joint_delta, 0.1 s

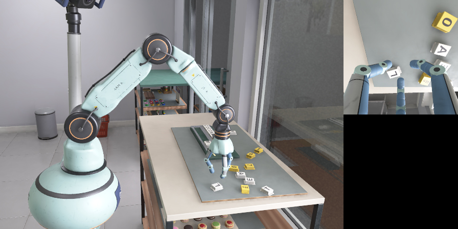R joints 5 35 100 0 40 28, 512 -43 63, 0 -1 -100, 85 -53 1, 46, tips 0 -31 147, 27 16 146, -27 15 146. Torso joints 320. Base. Camera 102 -1073 658, 19 93 -31, 98 -20 1

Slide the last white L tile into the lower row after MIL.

R532505506506494563501t500500500i501500500m500500500 B500500500
